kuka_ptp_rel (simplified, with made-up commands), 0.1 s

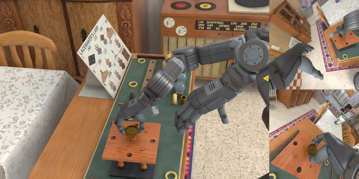R joints 76 7 -68 80 36 -94 68, 568 20 193, 0 0 -100, 99 -13 0, 45, tips 15 16 124, 24 76 125, 6 77 125, -10 42 56, -22 42 51. L joints 115 59 -67 117 90 -104 57, 380 246 432, 0 0 -100, -100 0 0, 96, tips 15 12 123, 21 -106 124, 4 -106 125, -13 -107 122, -28 -104 102. Torso joints 368. Base. Camera 545 818 994, 0 -79 -61, -100 4 -6

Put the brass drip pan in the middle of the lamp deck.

R: PTP_REL {A1 -0.05, A2 0.23, A3 0.05, A4 0.23, A5 0.03, A6 -0.02, A7 -0.04}
R: GRIP(30.4)
